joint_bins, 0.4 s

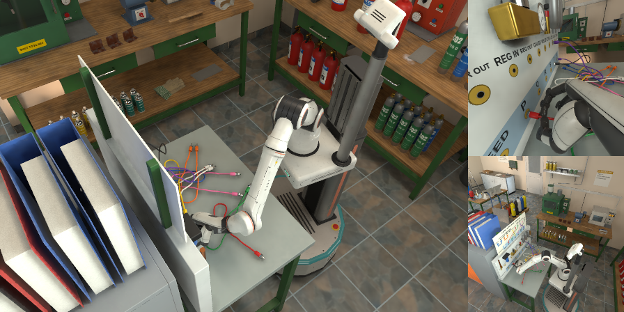R joints -39 41 97 124 -63 21, 715 266 59, 65 15 -75, 22 -98 0, 0, tips 28 55 155, 35 72 158, 10 64 88, -15 62 78, -32 60 71. Torso joints 540. Base. Camera 830 953 1409, -26 -58 -77, -92 39 1

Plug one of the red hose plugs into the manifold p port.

128 128 128 128 128 128 0 129 133 124 129 123 124 128 128 129 128 128 129 128 127 129 128 128 128 128
